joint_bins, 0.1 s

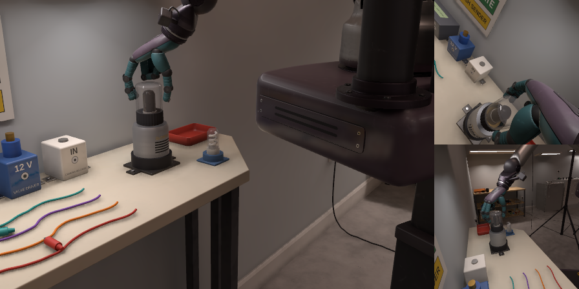R joints 27 53 48 102 -63 13 16, 576 142 164, 0 0 -100, 77 64 -1, 64, tips 15 7 124, 24 86 125, 6 86 125, -10 40 66, -21 39 60. Torso joints 772. Camera -376 526 386, 82 -48 -31, -50 -86 0

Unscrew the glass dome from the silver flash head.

104 118 100 130 123 118 159 169 128 128 128 128 128 128 128 128 128 128 128 128 128 128 128 128
